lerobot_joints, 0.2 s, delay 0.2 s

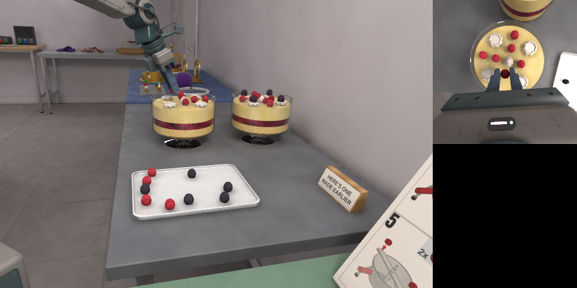R joints -7 29 -14 79 -6 49 30, 702 -71 181, 37 -22 -90, -51 -86 0, 20. Torso joints 467. Base. Camera -53 -604 360, 83 42 -37, 46 -89 4
{"j1.pos": -7.0, "j2.pos": 29.1, "j3.pos": -14.0, "j4.pos": 79.3, "j5.pos": -5.7, "j6.pos": 49.3, "j7.pos": 29.6, "grip.pos": 19, "t1.pos": 467.3, "forward.pos": 0.0, "left.pos": 0.0, "turn_left.pos": 0.0}

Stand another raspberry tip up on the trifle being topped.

{"j1.pos": -7.4, "j2.pos": 30.0, "j3.pos": -14.1, "j4.pos": 82.6, "j5.pos": -6.0, "j6.pos": 45.2, "j7.pos": 30.4, "grip.pos": 18, "t1.pos": 467.3, "forward.pos": 0.0, "left.pos": 0.0, "turn_left.pos": 0.0}
